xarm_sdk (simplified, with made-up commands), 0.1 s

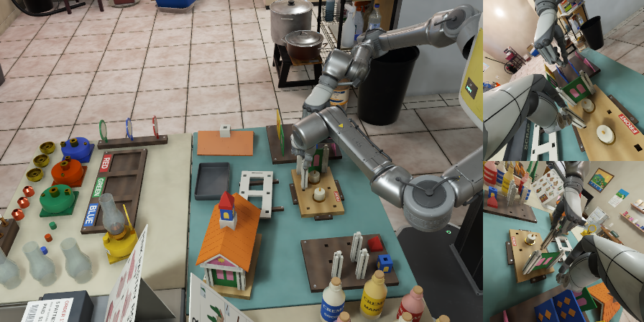R 561 -160 147, 9 9 -99, 72 68 13, 0, tips 17 43 133, 18 59 134, 7 47 79, -11 43 70. L 623 -7 133, -1 -1 -100, -1 100 -1, 4, tips 16 -37 134, 18 -65 135, 7 -48 68, -11 -46 60. Base. Camera 843 1014 1008, -2 -77 -64, -100 6 -5
right.set_servo_cartesian([561.3, -160.0, 147.0, 172.7, 0.0, 133.5])
right.set_gripper_position(0)
right.move_thumb(17.5, 43.1, 132.6)
right.move_index(18.0, 59.3, 133.8)
right.move_middle(6.6, 47.0, 78.9)
right.move_ring(-10.8, 43.3, 69.9)
left.set_servo_cartesian([622.6, -6.9, 132.5, -179.2, -0.6, -179.6])
left.set_gripper_position(33)
left.move_thumb(16.3, -36.6, 133.9)
left.move_index(17.7, -65.0, 135.4)
left.move_middle(6.9, -48.5, 67.7)
left.move_ring(-10.7, -46.2, 60.0)
base.move(0.0, 0.0, 0.0)

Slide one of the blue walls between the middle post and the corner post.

right.set_servo_cartesian([556.6, -175.1, 146.0, 173.1, 0.1, 124.5])
right.set_gripper_position(27)
right.move_thumb(15.9, 36.0, 134.4)
right.move_index(17.0, 64.7, 135.9)
right.move_middle(6.6, 46.9, 80.9)
right.move_ring(-10.8, 43.3, 71.7)
left.set_servo_cartesian([622.4, -6.8, 132.6, -179.2, -0.6, -179.6])
left.set_gripper_position(0)
left.move_thumb(18.2, -55.4, 127.9)
left.move_index(20.3, -45.9, 128.3)
left.move_middle(6.9, -48.3, 68.4)
left.move_ring(-10.7, -46.3, 59.9)
base.move(0.0, 0.1, 0.0)
